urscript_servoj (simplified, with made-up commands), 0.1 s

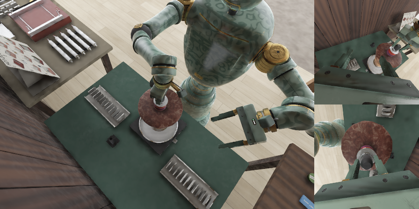R joints 100 4 -66 72 147 -151 -156, 510 -1 395, -1 0 -100, 96 28 -1, 42. L joints 83 67 -42 114 118 -82 -150, 520 252 497, 61 -54 -57, -65 -76 1, 80. Torso joints 310. Base. Camera 777 195 1018, -33 -27 -90, -67 74 3
right: servoj([1.7493, 0.0668, -1.1479, 1.2624, 2.5715, -2.6333, -2.7194])
right: rq_move(158)
left: servoj([1.4557, 1.1661, -0.7248, 1.9961, 2.0511, -1.4334, -2.6109])
left: rq_move(70)
set_torso([0.310])
set_base([0.000, 0.000, 0.0000])

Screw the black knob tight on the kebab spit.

right: servoj([1.8174, 0.0962, -1.2568, 1.2654, 2.5343, -2.4557, -2.3908])
right: rq_move(196)
set_base([0.000, 0.000, -0.0002])
